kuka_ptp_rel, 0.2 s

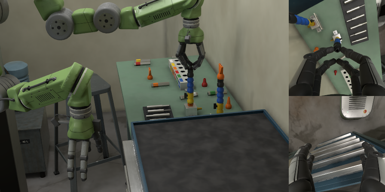R joints 17 -36 69 81 116 152 9, 384 -292 112, 0 0 -100, 0 100 0, 126, tips 18 -74 147, 18 74 147, -18 74 147, -18 -74 147. L joints 11 22 62 24 53 -137 38, 609 294 196, 1 -1 -100, -100 6 -1, 14, tips 18 15 145, 18 -15 145, -18 -9 146, -18 6 146. Torso joints 803. Base. Camera 834 -1397 835, -22 89 -41, 98 22 -5

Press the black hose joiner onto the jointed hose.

R: PTP_REL {A1 0.05, A2 -0.17, A3 -0.05, A4 0.23, A5 0.07, A6 -0.06, A7 0.01}
L: PTP_REL {A1 -0.01, A2 0.25, A3 0.63, A4 -0.63, A5 0.38, A6 -0.66, A7 0.51}
L: GRIP(22.4)
L: SET_thumb({thumb_x 0.0, thumb_y 5.5, thumb_z 0.8})
L: SET_index({index_x 0.0, index_y -5.3, index_z 0.3})
L: SET_middle({middle_x 0.0, middle_y -6.2, middle_z 0.8})
L: SET_ring({ring_x 0.0, ring_y 6.9, ring_z 0.7})
